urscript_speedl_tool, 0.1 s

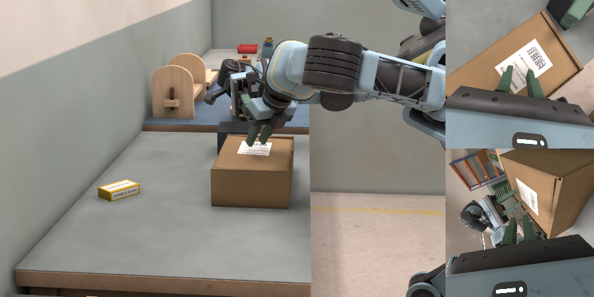R 69 395 1690, 23 33 -91, 5 93 35, 14. L 79 431 1570, -32 85 42, 83 3 56, 29. Base. Camera 548, 0 28 96, 100 1 0

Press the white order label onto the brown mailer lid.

speedl(in_tool([-0.014, -0.125, -0.091, -0.08, 0.01, 0.03]), a=5) # right
rq_move(222) # right
speedl(in_tool([0.094, 0.091, 0.037, 0.00, 0.00, 0.00]), a=5) # left
rq_move(148) # left
set_base([0.000, 0.000, 0.00])
